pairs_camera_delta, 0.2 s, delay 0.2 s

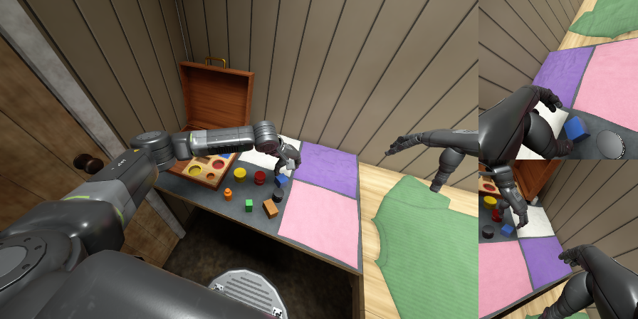R 426 20 417, 1 66 75, -29 -72 63, 96, tips 15 -12 123, 21 106 124, 4 106 125, -13 107 122, -28 104 102. L 176 39 645, 1 66 75, -90 34 -28, 58, tips 15 -10 125, 24 -83 126, 6 -83 125, -10 -41 66, -21 -39 59. Base. Head 18 48. Camera 1431, -1 -66 -75

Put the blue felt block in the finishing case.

R: thumb thumb_x=+0 thumb_y=+0 thumb_z=+0 index index_x=+0 index_y=+0 index_z=+0 ring ring_x=+0 ring_y=+0 ring_z=+0 | L: position x=+0 y=+9 z=+11 thumb thumb_x=-1 thumb_y=+0 thumb_z=+0 index index_x=+0 index_y=+0 index_z=+0 middle middle_x=+0 middle_y=+0 middle_z=+0 ring ring_x=+0 ring_y=+0 ring_z=+0 little little_x=+0 little_y=+0 little_z=+1 | base forward=+0 left=+0 turn_left=+0.0
